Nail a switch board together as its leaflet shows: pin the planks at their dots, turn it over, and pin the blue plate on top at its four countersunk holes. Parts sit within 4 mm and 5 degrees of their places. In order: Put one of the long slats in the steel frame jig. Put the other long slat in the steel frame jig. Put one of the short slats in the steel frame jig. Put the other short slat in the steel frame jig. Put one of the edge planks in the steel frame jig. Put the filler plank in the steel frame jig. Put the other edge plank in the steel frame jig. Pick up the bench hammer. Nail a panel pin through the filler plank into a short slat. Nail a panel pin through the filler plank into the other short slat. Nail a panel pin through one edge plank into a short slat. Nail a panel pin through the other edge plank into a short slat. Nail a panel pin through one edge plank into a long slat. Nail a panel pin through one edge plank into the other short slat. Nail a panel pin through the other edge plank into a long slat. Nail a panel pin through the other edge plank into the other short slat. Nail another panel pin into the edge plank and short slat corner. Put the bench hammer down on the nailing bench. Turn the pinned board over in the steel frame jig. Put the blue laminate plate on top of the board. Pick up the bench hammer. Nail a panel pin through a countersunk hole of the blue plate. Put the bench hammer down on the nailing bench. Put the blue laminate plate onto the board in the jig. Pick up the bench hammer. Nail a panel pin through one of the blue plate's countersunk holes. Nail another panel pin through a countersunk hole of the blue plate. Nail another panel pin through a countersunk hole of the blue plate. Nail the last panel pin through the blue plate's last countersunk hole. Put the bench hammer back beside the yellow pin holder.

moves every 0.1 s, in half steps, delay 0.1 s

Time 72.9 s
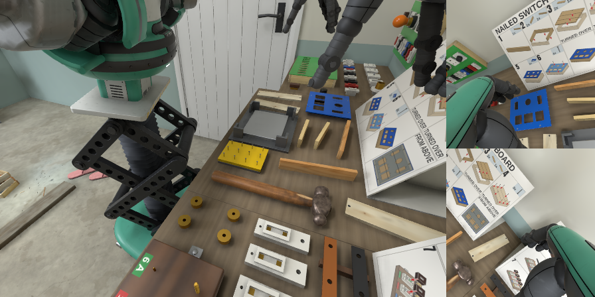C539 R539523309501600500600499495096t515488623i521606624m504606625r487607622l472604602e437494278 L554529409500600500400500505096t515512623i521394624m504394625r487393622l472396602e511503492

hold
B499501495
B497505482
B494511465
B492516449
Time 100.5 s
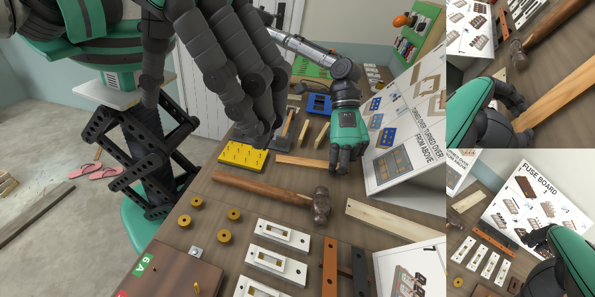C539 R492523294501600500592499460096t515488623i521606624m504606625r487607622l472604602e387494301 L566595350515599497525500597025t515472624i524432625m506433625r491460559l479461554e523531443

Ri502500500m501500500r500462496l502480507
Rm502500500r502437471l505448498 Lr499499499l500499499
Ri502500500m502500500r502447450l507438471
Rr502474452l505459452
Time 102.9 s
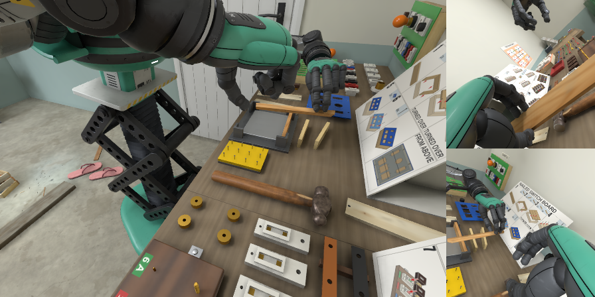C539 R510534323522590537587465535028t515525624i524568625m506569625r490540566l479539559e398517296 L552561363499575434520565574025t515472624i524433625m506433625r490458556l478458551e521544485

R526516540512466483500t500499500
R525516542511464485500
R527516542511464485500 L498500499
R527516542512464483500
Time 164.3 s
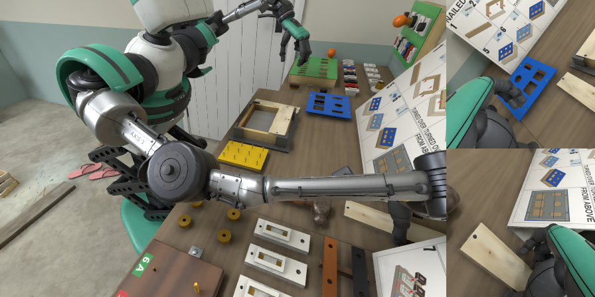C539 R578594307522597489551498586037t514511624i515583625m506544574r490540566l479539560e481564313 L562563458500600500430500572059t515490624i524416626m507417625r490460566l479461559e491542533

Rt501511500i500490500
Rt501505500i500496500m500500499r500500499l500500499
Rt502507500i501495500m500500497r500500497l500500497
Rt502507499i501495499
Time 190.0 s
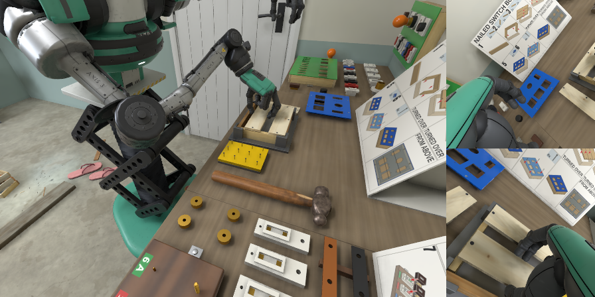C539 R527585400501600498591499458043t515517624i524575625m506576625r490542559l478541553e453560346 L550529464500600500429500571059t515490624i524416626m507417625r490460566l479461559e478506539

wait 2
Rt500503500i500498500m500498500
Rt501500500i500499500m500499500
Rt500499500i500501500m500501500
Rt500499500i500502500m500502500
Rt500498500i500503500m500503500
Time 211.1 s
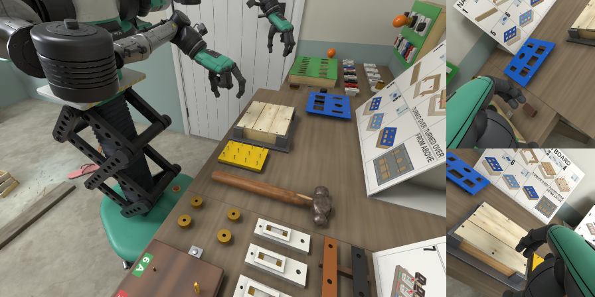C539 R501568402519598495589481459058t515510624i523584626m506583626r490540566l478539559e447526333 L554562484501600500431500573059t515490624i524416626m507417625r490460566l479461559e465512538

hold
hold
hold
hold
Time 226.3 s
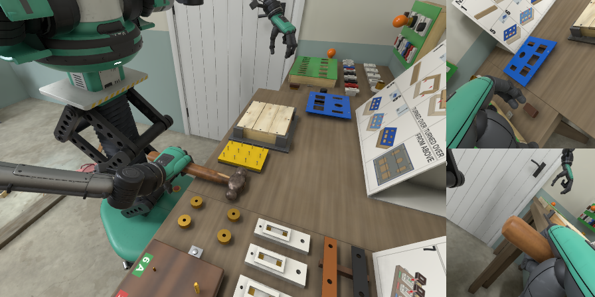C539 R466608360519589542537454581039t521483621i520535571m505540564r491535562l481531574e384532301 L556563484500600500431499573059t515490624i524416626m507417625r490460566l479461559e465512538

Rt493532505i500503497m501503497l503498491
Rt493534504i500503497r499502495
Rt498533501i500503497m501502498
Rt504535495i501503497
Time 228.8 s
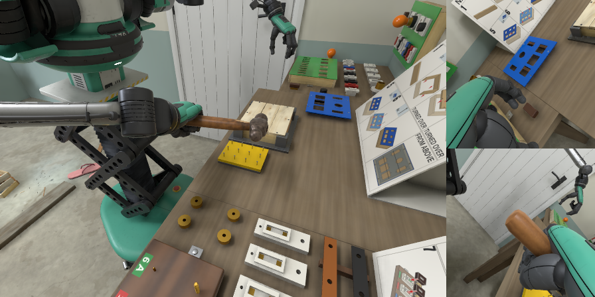C539 R476579360521595525514472595000t516565602i521543563m503540565r490535563l482529563e389522299 L557563484500600500431499573059t515490624i524416626m507417625r490460566l479461559e465512538

R538486497469474480500
R540486498469476482500
R540486498469476482500
R538486497470476483500i501500500m500501500r500503497
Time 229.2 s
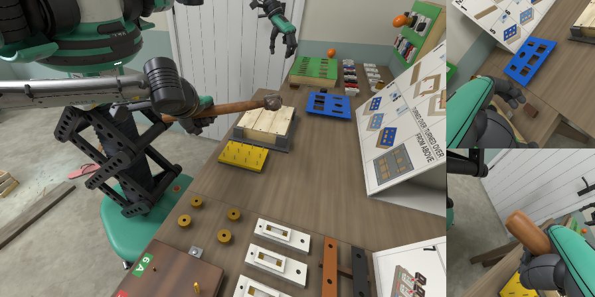C539 R484577358527596509494492600000t516565603i520542563m506540564r490534563l481529563e400521300 L557563484500600501431499573059t515490624i524416626m507417625r490460566l479461559e465512538

R537488494471474481500r501503497
R537488496471474481500i501499499r502503496
R538488497471474481500i500497498m499501498r501502494
R538488497470476483500i498496498m499501497r500501492e540480513
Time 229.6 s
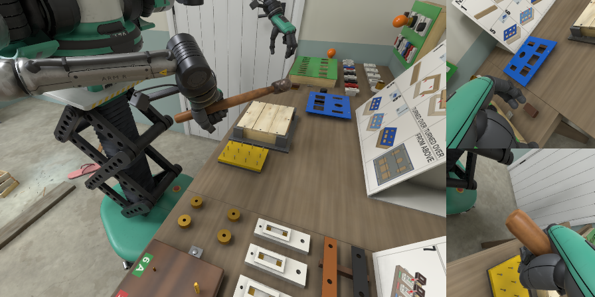C539 R493575357536593495476514596000t517565602i522543563m506540565r491535564l483529564e410519302 L557563484500600501431499573059t515490624i524416626m507417625r490460566l479461559e465512538

R537488496470476483500i497495498m499502495r498500492e537480514
R537488496473476482500i496495498r497500492e533482514
R537488496473474482500
R537488496473474482500i500499500m501500499r499502496
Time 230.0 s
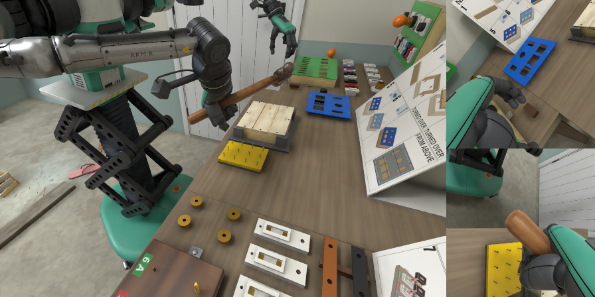C539 R501573356546587484462536585000t516565603i520542563m505540565r491534563l482529563e418516306 L557563484500600500431499573059t515490624i524416626m507417625r490460566l479461559e465512538

R537490496474474484500m502500499
R537488494475476482500i502499499
R537490494475476482500i501497498m502501497r500502494
R535488496475476482500i500496497r499501493
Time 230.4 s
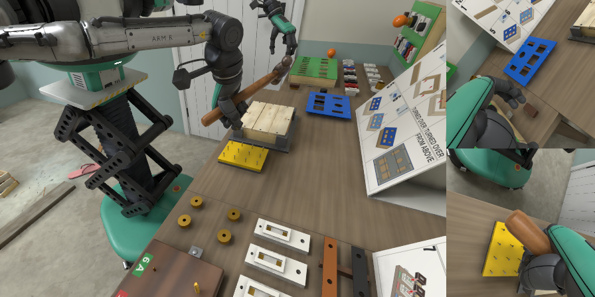C539 R509571354557578476452556568000t517565603i521543563m506540565r491535564l482529564e425513310 L557563484500600500431499573059t515490624i524416626m507417625r490460566l479461559e465512537

R535488496474476484500i498496497m500502496r499501492
R537490494476476485500
R537490494476474485500
R535490496476474485500e515486511
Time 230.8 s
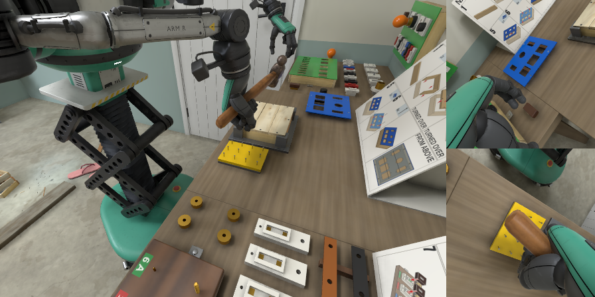C539 R518569353568567472448572546000t517565603i521542563m507540564r491534563l482529564e431511313 L557563484500600500431499573059t515490624i524416626m507417625r490460566l479461559e465512537

R533492495478476486500e513488510
R530490496482480486500e511492509
R523490497488484488500
R516492498492488492500
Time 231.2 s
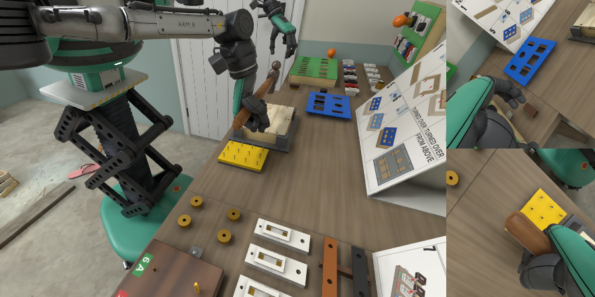C539 R525568352578556472449583523000t517565603i521542563m506540564r491534563l482529563e435509316 L557563484500600500431499573059t515490624i524416626m507417625r490460566l479461559e465512538

R507496499497494497500
R502496501505498498500
hold
R498496499511500500500
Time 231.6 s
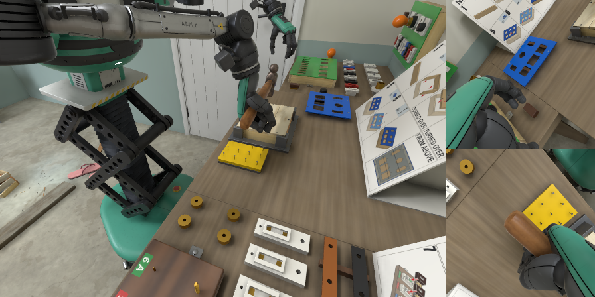C539 R528567352582551473451586514000t516565603i521542563m506540564r491534562l482529563e436508317 L557563484500600500431499573059t515490624i524416626m507417625r490460566l479461559e465512538

hold
hold
R497498501
hold
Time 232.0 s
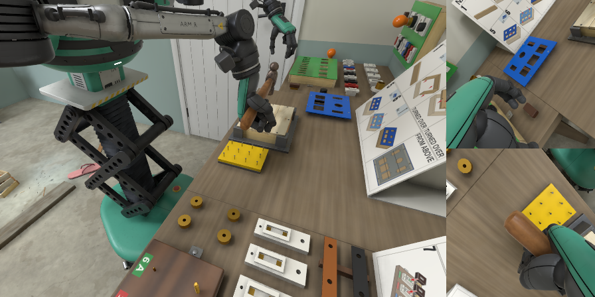C539 R528567352582552475451585516000t516565603i521542563m506540564r491534562l482529563e435509317 L557563484500600500431499573059t515490624i524416626m507417625r490460566l479461559e465512538

hold
R496496500
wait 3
Li499499500m499501500
Lt500505501i497493501m499512496
Lt500513500i495486500m498530480
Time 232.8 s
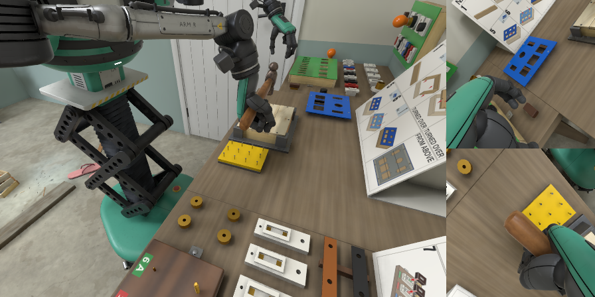C539 R527567351582552475451585516000t516565603i521542563m506540564r491534562l482529563e435509317 L557563484500600500431499573059t515490624i524416626m507417625r490460566l479461559e465512538

Lt500519499i494482498m499535462
Lt501517498i494486497m501525459
Li496492498m501510474
hold
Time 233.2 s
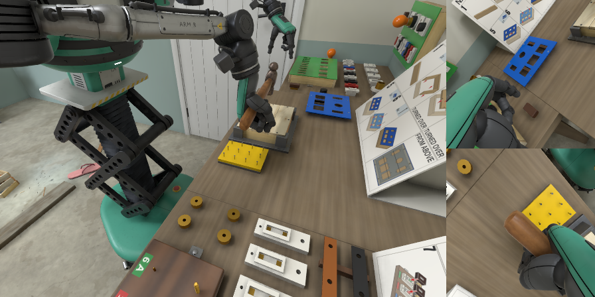C539 R527567351582552475451585516000t516565603i521542563m506540564r491534562l482529563e435509317 L557563484500600500431499573068t515509624i517397624m505454589r490460566l479461559e465512538

Lt500501500m500501494
Lm500500495
L498494499
L498484499
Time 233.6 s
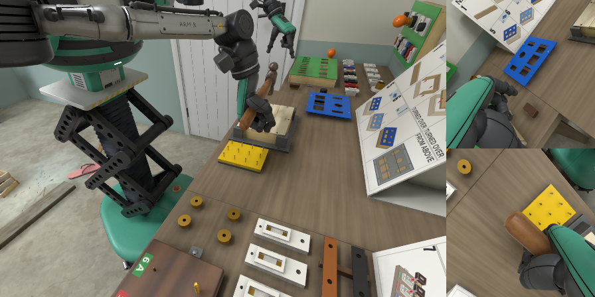C539 R527567351582552475451585516000t516565603i521542563m506540564r491534562l482529563e435509317 L557563484500600500431499573072t515513623i515394624m506457575r490460566l479461559e465512538

L497480501
hold
hold
hold
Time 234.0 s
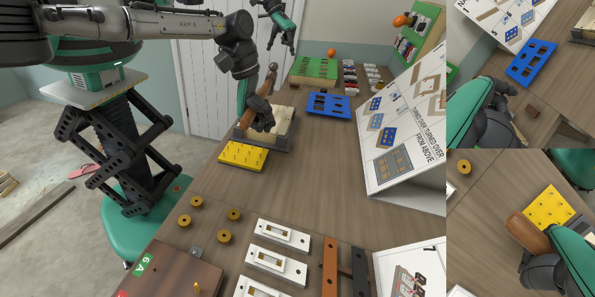C539 R527567351582552475451585516000t516565603i521542563m506540564r491534562l482529563e435509317 L556561484500600500431499573072t515512623i515394624m506457574r490460566l479461559e465512538

hold
L503500499501500498500
L507502499502500495500
L514504497507500490500
L520508494512502483500
L529508489513502475500
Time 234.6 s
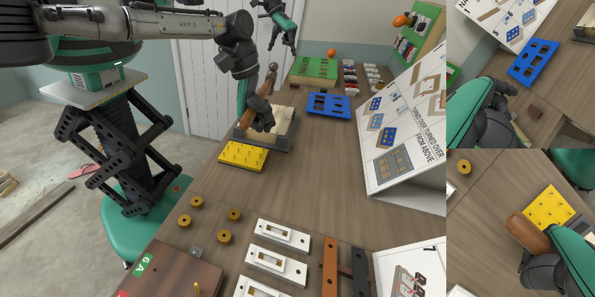C539 R527567351582552475451585516000t516565603i521542563m506540564r491534562l482529563e435509317 L558561484503600503431500573072t515512623i515394624m506457574r490460566l479461559e466513537

L535508485515504470500
L540504478516508463500
L541498470517510457500
L542488459515514450500
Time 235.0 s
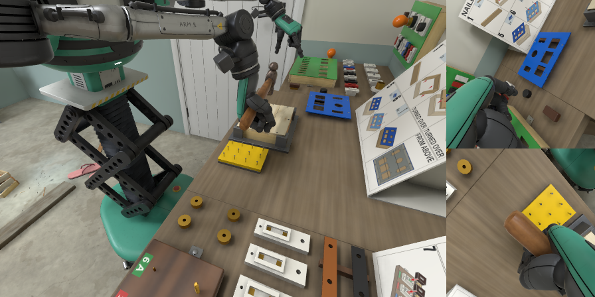C539 R527567351582552475451585516000t516565603i521542563m506540564r491534562l482529563e435509317 L566563482523597512434506575072t515512623i515394624m506457574r490460566l479461559e468515536

L538480449515518445500e508526492
R497496501507500499500 L532470436514524443500e508528492
L522466425512528442500e505528493
L510458417510532441500e505522493
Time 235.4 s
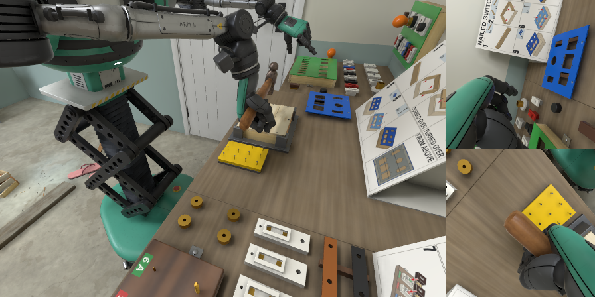C539 R527567352582552475451585516000t516565603i521542563m506540564r491534562l482529563e435509317 L575559472557581517449519584072t515512623i515394624m506457574r490460566l479461559e469520535

R499496502506500501500 L492462414510536443500e503526493
L478466412510540448500e500524496
L463476416510540452500e500520496
L452488420512542457500e496514500
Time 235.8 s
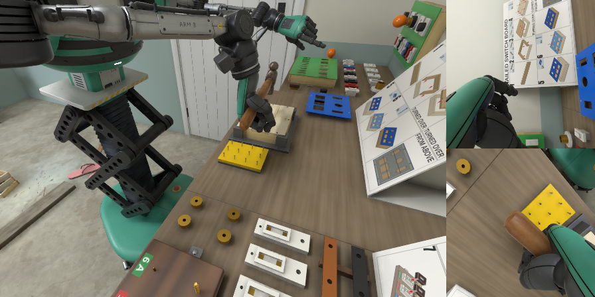C539 R528567352582552475451585517000t516565603i521542563m506540564r491535562l482529563e435509317 L576550454586552503480527594072t515512623i515394624m506457574r490460566l479461559e470525533

L442504429513542464500e496512500
L438514436515542470500e495508502
L434522445515540476500
L436528452517536481500
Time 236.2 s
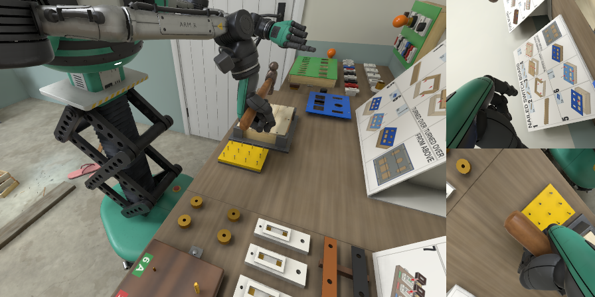C539 R528567352582552475451585517000t516565603i521542563m506540564r491535562l482529563e435509317 L565549438594529480515519597072t515512623i515394624m506457574r490460566l479461559e469527533

L439530460515532485500
L446528470514528489500e495504502
L452528479512524492500e495504502
L463522484511518496500e497502501
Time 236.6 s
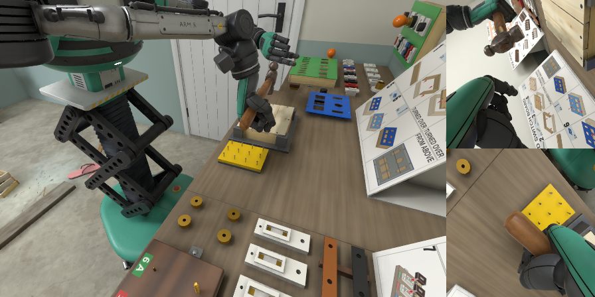C539 R528567352582552475451585517000t516565603i521542563m506540564r491534562l482529563e435509317 L553555428590521461538506592072t515512623i515394624m506457574r490460566l479461559e468528534

L474514489508512497500
L487506494
hold
L499498502500502500500
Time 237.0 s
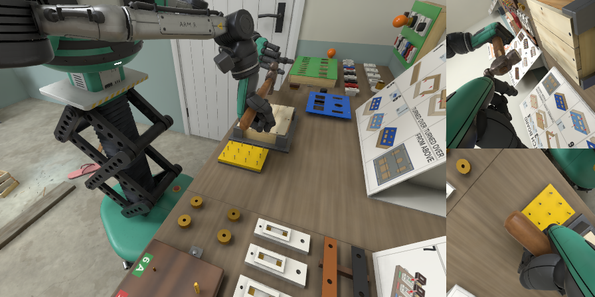C539 R528567352582552475451585517000t516565603i521542563m506540564r491534562l482529563e435509317 L547558426586521454547500588072t515512623i515394624m506457574r490460566l479461559e468528534

hold
hold
L488504493498490499500t500496501i500502500
L478510481499480497500t500491502i500507502
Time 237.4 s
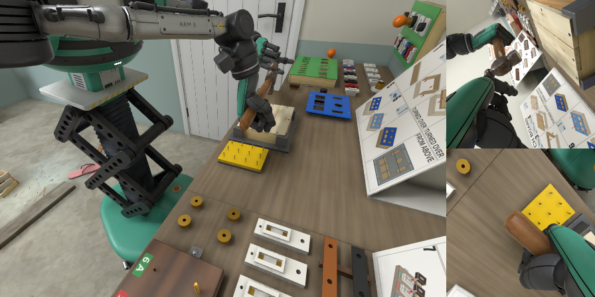C539 R528567352582552475451585517000t516565603i521542563m506540564r491534562l482529563e435509317 L547558426586522454548500588072t515512623i515394624m506457574r490460566l479461559e468528534

R496496500505500498500 L464518471500472496500t500486501i500512501
L458520466500466496500t500488501i500515497
R497498503 L454522465500462496500t500492500i500512494
R498498504505500498500 L454522465500462496500i500511486
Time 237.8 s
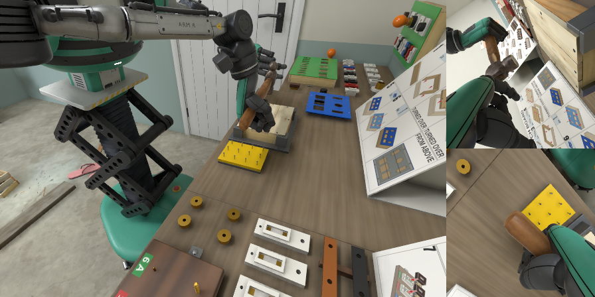C539 R527567352582552475451586516000t516565603i521542563m506540564r491535562l482529563e435509316 L542562421593519469531499595052t515500626i515408625m506457574r490460566l479461559e468533533

R497498503 L456522466500462496500t500500497i501511485
R497496501505500498500 L456524466500462496500t500496493i501510489
R497496501 L457522464500462496500t500490486i501510496
R497496503505502498500 L454522460498464495500t500489484i501510500
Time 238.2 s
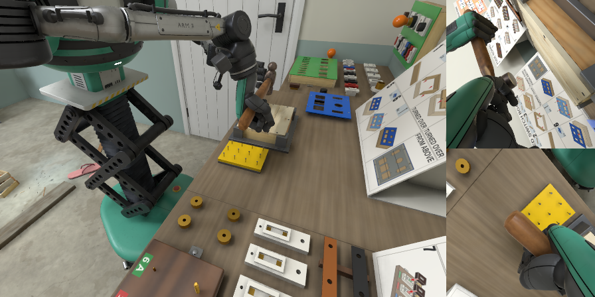C539 R527567352582551474452586516000t516565603i521542563m506540564r491535562l482529563e434509316 L533566415599516495505499600039t516495623i516424608m506457574r490460566l479461559e468550524

R496496505505500498500 L444520449499472497500t500490488i501511501e479588412
R496496505505500498500 L434520436499482497500t501490494i500504500e479574412
R497496503 L430516426499500497500t502490498i501505500
R495498502505500498500 L430514421501514498500t502490500i501504500
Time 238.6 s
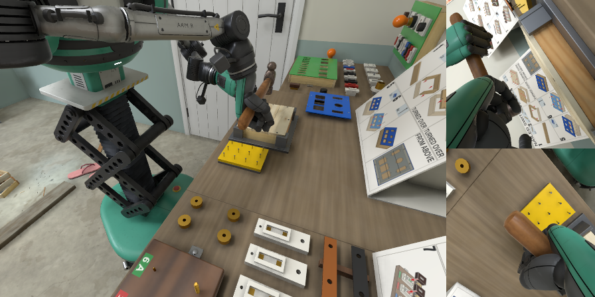C539 R527567352583549474453587516000t516565603i521542563m506540564r491535562l482529564e434509316 L523570406598514514486500599019t516481607i518436608m506457574r490460566l479461559e464567507

L434510417500520500500t501492500
R497498501503500497500 L438508412500518500500t500491500
L447506407500514500500t499500499i500505498r500500499
R497496501 L456506402500510500500t500502500i500501500r499500500e497522416
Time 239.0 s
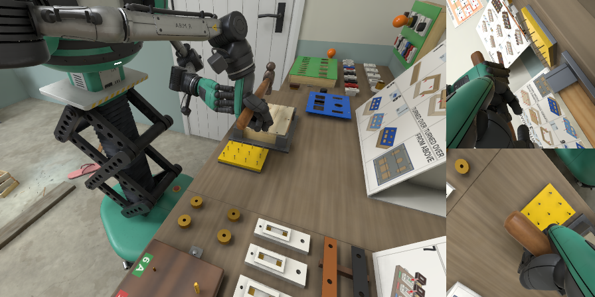C539 R527567353583548473454588515000t516565603i521542563m506540564r491535562l482529564e434509316 L509573389599513504496500600006t518469607i519440608m506457574r490460566l479461559e460575494

R497496503 L459504399500510500500t500499500
R497496503505500498500 L461508400500510500500r500500501
L463524410500508500500
L468544423500506500500t500498500
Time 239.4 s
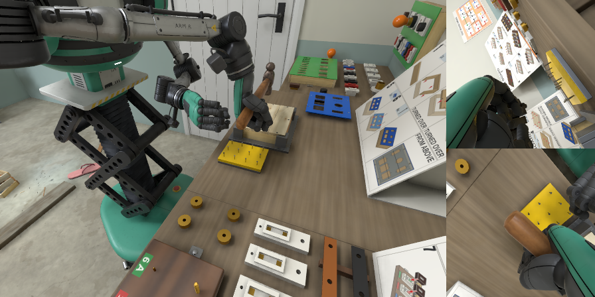C539 R526567353584547473455588515000t516565603i521542563m506540564r491535562l482529564e434509316 L501574369599513498502500600004t517468607i519441608m506457574r490460566l479461559e459579476

L481564454
L492572483499504502500
R498498504505500498500 L500564500
L499544502
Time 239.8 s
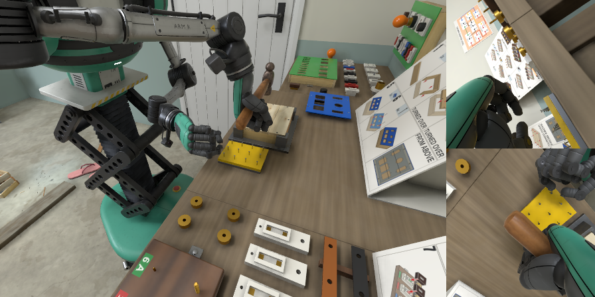C539 R526567353584547473455588515000t516565603i521542563m506540564r491535562l482529564e434509316 L496585358599513496504500600003t517466607i519441608m506457574r490460566l479461559e455580468

L499522502
L497508501500500500500
L500500500
R497496501
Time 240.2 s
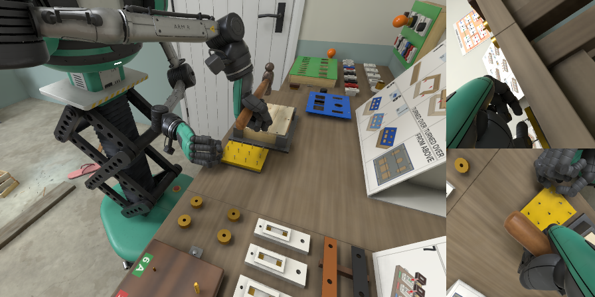C539 R526567353584546473456589514000t516565603i521542563m506540564r491535562l482529564e434509316 L496591358599513495505500600002t517466607i519441608m506457574r490460566l479461559e454581469

hold
L502500501
L505502498
L510502498
L510500498e512496499
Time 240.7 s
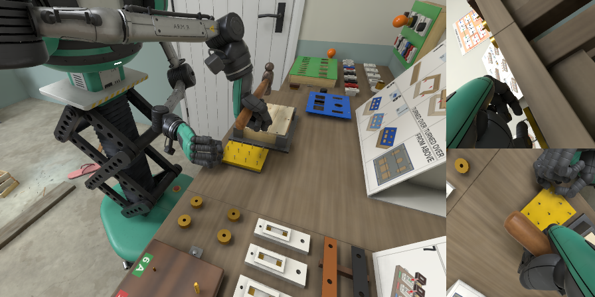C539 R526567353584546473456589514000t516565603i521542563m506540564r491535562l482529564e434509316 L497592358599513495505500600002t517466607i519441608m506457574r490460566l479461559e454580468

L506500501
hold
hold
hold
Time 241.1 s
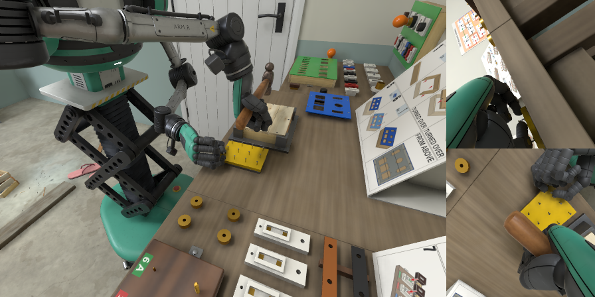C539 R526567353584546473456589514000t516565603i521542563m506540564r491535562l482529564e434509316 L498592357599513495505500600002t517466607i519441608m506457574r490460566l479461559e456580468

Lt500496500i500505500
hold
Li500506500
Lt500498499i501505499
Lt500498499
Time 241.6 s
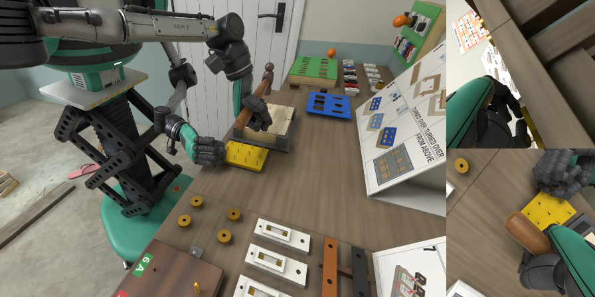C539 R526567353584546473456589514000t516565603i521542563m506540564r491535562l482529564e434509316 L498592357599513495505500600000t517463607i519446609m506457574r490460566l479461559e456580468

Lt500502499i500501499r500500499
Lt500502499i500501499m500500499r500500498l500500499
Lt500500499i500502499m500500498r500500497l500500498
Lm500500497
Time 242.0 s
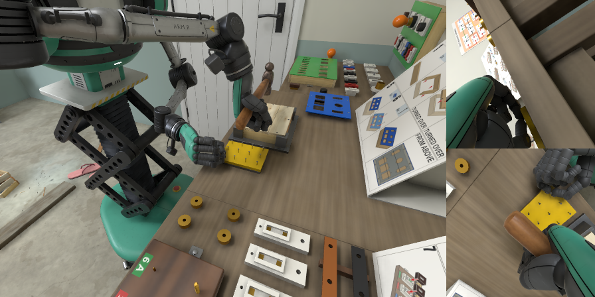C539 R526567353584546473456589514000t516565603i521542563m506540564r491535562l482529564e434509316 L498592357599513495505500600000t517464606i519448607m506457573r490460565l478461559e456580468

hold
Lt500499500r500499499l501499499
hold
hold
hold
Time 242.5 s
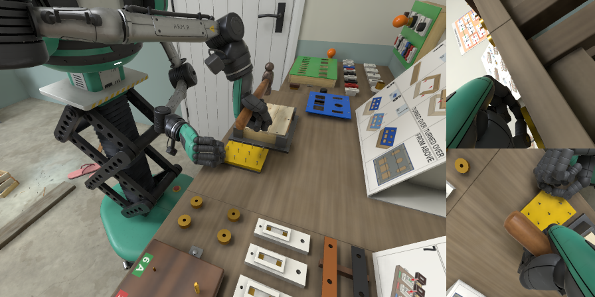C539 R526567353584546473456589514000t516565603i521542563m506540564r491535562l482529564e434509316 L498592357599513495505500600000t518463606i519449607m506457571r490459563l479460557e456580468

hold
R507494499507498499500 L498496499
R519492497510498498500 L498492499
R533490495512496497500 L497482501
R542490494515494496500 L499472502t500499500i500501500
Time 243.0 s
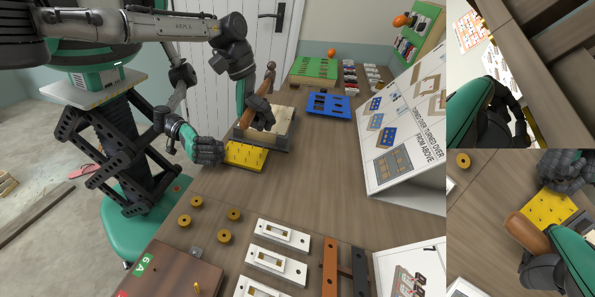C539 R529566353585546474457589515000t516565603i521542563m506540564r491535562l482529564e434509316 L498591357599513495505500600000t518463606i519449607m506457571r490459563l479460557e456580468

R549486493516492494500 L501448507500502500500
R552486492518492495500 L509432515500506500500
R554484491516492494500 L537440536500518500500t500499500
R552486492516494494500e516502514 L568464558500528500500i500501499
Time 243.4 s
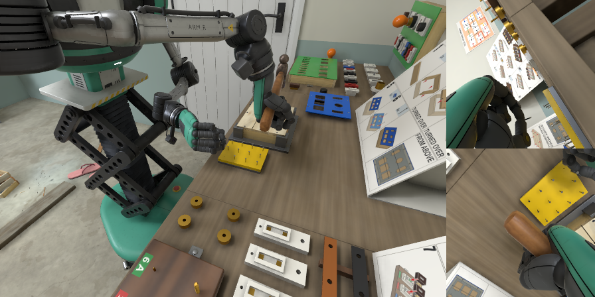C539 R539564351588545482459589520000t516565603i521542563m506540564r491535562l482529564e437511318 L499581359599514492508500600000t518462606i519450607m506457570r490459563l479460557e458579470

R548488495516494494500e516502514 L589484572500536500500
R544488495515494496500e515506515 L591494572500538500500
R535488496513494495500e512510512 L582498566500536500500
R527490494512496497500e510510511 L569502556501530503500
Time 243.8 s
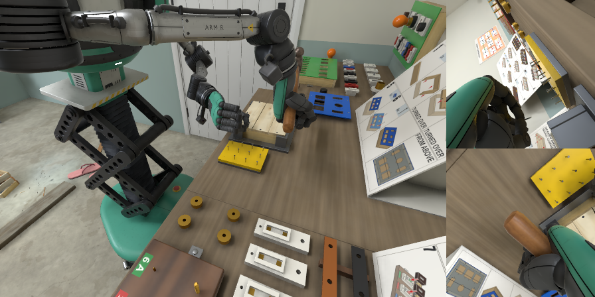C539 R549562350590543488461589524000t516565603i521542563m506540564r491535562l482529564e440511322 L516578372594514468532500595000t518462606i519450607m506457570r490459563l479460557e471570491

R519494497510496498500e509510508 L545516537501520503500
R516490498510496498500e508506506 L525520518500510500500
R507494499e504504502 L507520505
Re501504498
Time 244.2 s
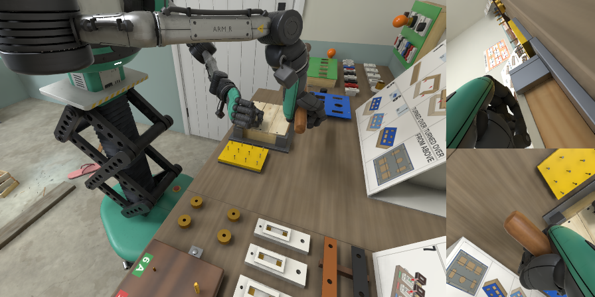C539 R554561349591541492462589526000t516565603i521542563m506540564r491534562l482529563e442512324 L524581378589515457544500590000t518462606i519450607m506457570r490459563l479460557e475562502

hold
hold
hold
hold
